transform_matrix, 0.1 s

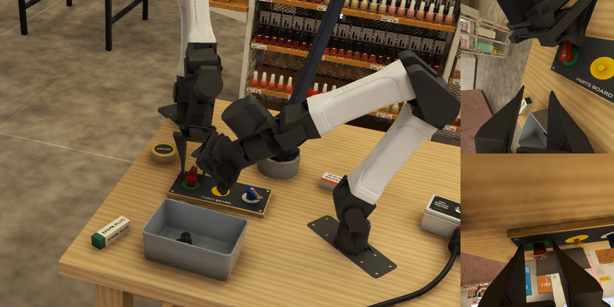R 209 -57 28, 46 48 -75, -72 69 0, 44. L 256 32 121, 40 -67 -63, -47 45 -76, 40. Camera 941 927 828, -55 -65 -52, -79 60 9
right matrix: -0.513 -0.725 0.460 0.209 -0.543 0.689 0.480 -0.057 -0.665 -0.004 -0.746 0.028; gripper: 0.044
left matrix: -0.790 -0.467 0.396 0.256 -0.598 0.446 -0.666 0.032 0.134 -0.764 -0.632 0.121; gripper: 0.040

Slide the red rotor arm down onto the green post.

right matrix: -0.511 -0.725 0.462 0.209 -0.541 0.689 0.483 -0.057 -0.668 -0.003 -0.744 0.029
left matrix: -0.790 -0.467 0.397 0.256 -0.598 0.446 -0.666 0.032 0.134 -0.764 -0.632 0.121
